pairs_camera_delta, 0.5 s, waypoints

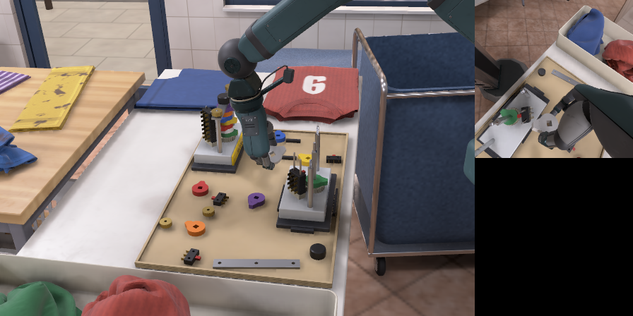R 73 -5 1248, 34 38 86, -11 92 -37, 23, tips 14 18 125, 15 67 125, 7 45 63. Base. Camera 805, -5 -86 -52

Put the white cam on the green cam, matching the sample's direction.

position x=+74 y=-45 z=+10 rotation rx=-30.1 ry=-31.0 rz=-35.3 grip=-15 thumb thumb_x=+1 thumb_y=+13 thumb_z=-2 index index_x=+2 index_y=-12 index_z=-3 middle middle_x=+0 middle_y=+0 middle_z=+0 | base forward=+0 left=+0 turn_left=+0.0
